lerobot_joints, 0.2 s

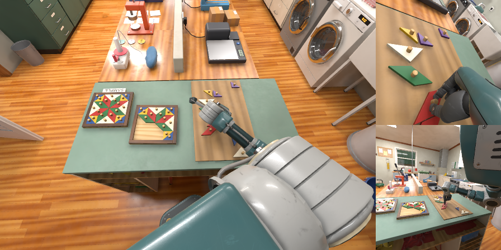R joints -12 33 -4 114 -5 -94 84, 380 -372 32, -1 0 -100, 31 -95 0, 2, tips 15 33 125, 16 57 127, 7 44 74, -10 41 66, -21 39 59. Torso joints 851. Base. Head -32 60. Camera 108 -39 695, 42 -26 -87, -52 -85 0
{"j1.pos": -11.5, "j2.pos": 33.4, "j3.pos": -3.6, "j4.pos": 113.7, "j5.pos": -5.3, "j6.pos": -94.1, "j7.pos": 83.7, "grip.pos": 2, "thumb_x.pos": 14.8, "thumb_y.pos": 33.2, "thumb_z.pos": 125.1, "index_x.pos": 15.8, "index_y.pos": 56.7, "index_z.pos": 126.9, "middle_x.pos": 6.5, "middle_y.pos": 43.7, "middle_z.pos": 73.9, "ring_x.pos": -10.2, "ring_y.pos": 40.6, "ring_z.pos": 65.9, "little_x.pos": -21.2, "little_y.pos": 39.3, "little_z.pos": 59.3, "t1.pos": 850.9, "forward.pos": 0.0, "left.pos": 0.0, "turn_left.pos": 0.0, "pan.pos": -31.6, "tilt.pos": 60.3}

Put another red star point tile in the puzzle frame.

{"j1.pos": -11.5, "j2.pos": 33.4, "j3.pos": -3.5, "j4.pos": 114.0, "j5.pos": -5.2, "j6.pos": -94.3, "j7.pos": 83.6, "grip.pos": 0, "thumb_x.pos": 16.1, "thumb_y.pos": 38.0, "thumb_z.pos": 122.9, "index_x.pos": 17.0, "index_y.pos": 51.1, "index_z.pos": 123.9, "middle_x.pos": 6.5, "middle_y.pos": 43.7, "middle_z.pos": 70.9, "ring_x.pos": -10.2, "ring_y.pos": 40.6, "ring_z.pos": 63.0, "little_x.pos": -21.2, "little_y.pos": 39.3, "little_z.pos": 56.7, "t1.pos": 850.8, "forward.pos": 0.1, "left.pos": 0.1, "turn_left.pos": 0.0, "pan.pos": -31.5, "tilt.pos": 60.3}
